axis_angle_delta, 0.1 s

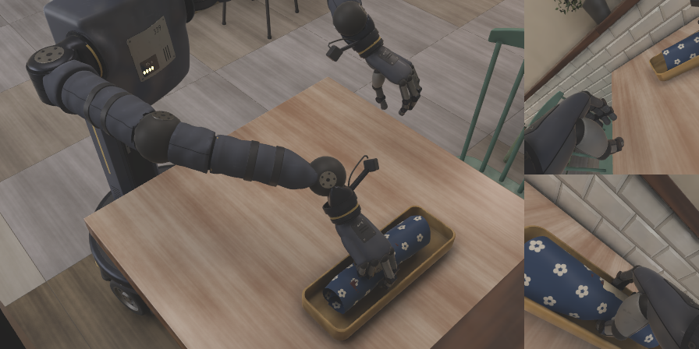R 800 -139 797, 10 -2 -99, 96 -24 10, 50, tips 16 10 124, 23 75 126, 7 76 126, -10 43 56, -22 42 51. L 650 214 896, 17 0 -99, -99 0 -17, 31, tips 15 -24 125, 21 -69 125, 4 -69 125, -13 -70 121, -28 -72 109. Base. Camera 1022 -736 1730, -43 53 -73, 81 59 -5

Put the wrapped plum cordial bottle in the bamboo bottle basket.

right position: -0.1 0.1 -0.6; gripper: 3.5; thumb: 0.2 3.5 -0.7; index: -0.2 -1.8 -0.4; middle: -0.1 -1.8 -0.6; ring: 0.0 -0.1 -0.1; little: 0.0 0.0 0.0
left position: -0.1 0.0 0.1; gripper: 3.1; thumb: 0.0 0.0 0.0; index: 0.0 0.0 0.0; middle: 0.0 0.0 0.0; little: 0.0 0.0 0.0
base: 0.0 0.0 0.0
